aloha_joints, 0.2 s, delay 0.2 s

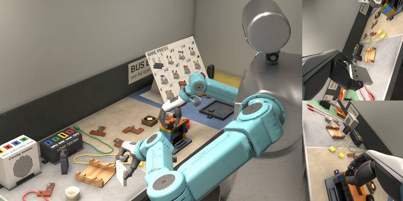R joints 1 36 -4 124 32 -77 11, 407 -287 129, 0 0 -100, 98 22 0, 22, tips 14 27 124, 24 63 126, 6 64 125. L joints 63 56 -86 128 13 -53 44, 458 151 192, 43 9 -90, -68 68 -26, 37, tips 15 -11 125, 15 -82 125, 6 -45 63. Torso joints 431. Base. Camera 33 1207 1002, 26 -86 -44, -95 -30 1
[1.093, 0.970, -1.497, 2.232, 0.221, -0.925, 0.764, 0.39, 0.015, -0.011, 0.125, 0.015, -0.082, 0.125, 0.006, -0.045, 0.063, 0.022, 0.632, -0.075, 2.161, 0.566, -1.339, 0.189, 0.23, 0.014, 0.027, 0.124, 0.024, 0.063, 0.126, 0.006, 0.064, 0.125, 0.431, 0.000, 0.000, 0.000]

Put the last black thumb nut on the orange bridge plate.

[1.093, 0.970, -1.497, 2.231, 0.221, -0.924, 0.764, 0.23, 0.016, -0.029, 0.123, 0.016, -0.064, 0.123, 0.006, -0.045, 0.063, 0.089, 0.325, -0.180, 2.196, -0.121, -1.700, 0.741, 0.07, 0.017, 0.047, 0.119, 0.022, 0.052, 0.122, 0.006, 0.056, 0.122, 0.432, 0.000, 0.000, 0.000]
